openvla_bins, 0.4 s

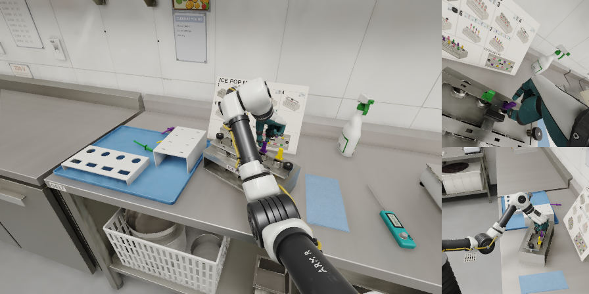R 149 -21 737, -2 83 56, 71 -38 59, 11, tips 15 28 125, 15 64 126, 6 43 74, -10 40 66, -21 39 60. Base. Head -28 31. Camera 1446, 2 -84 -55

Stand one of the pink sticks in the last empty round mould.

89 112 91 133 106 112 23 128 129 128 128 128 128 128 128 128 128 128 128 128 128 128 128 128 128 128 128
